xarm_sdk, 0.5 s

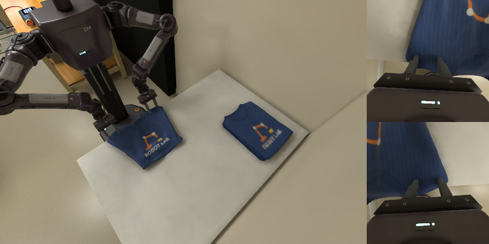R 438 -153 31, 47 0 -88, 0 -100 0, 50. L 436 138 29, 47 0 -88, 0 -100 0, 48. Base. Camera 1080 -161 942, -41 35 -84, 66 76 0
right.set_servo_cartesian([437.5, -153.2, 30.8, -179.9, -28.1, 0.1])
right.set_gripper_position(386)
left.set_servo_cartesian([435.6, 138.0, 29.3, -179.9, -27.9, 0.2])
left.set_gripper_position(373)
base.move(0.0, 0.0, 0.0)

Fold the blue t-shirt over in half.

right.set_servo_cartesian([437.8, -152.7, 20.7, -179.9, -28.2, 0.1])
left.set_servo_cartesian([435.6, 137.5, 19.9, -180.0, -28.0, 0.2])
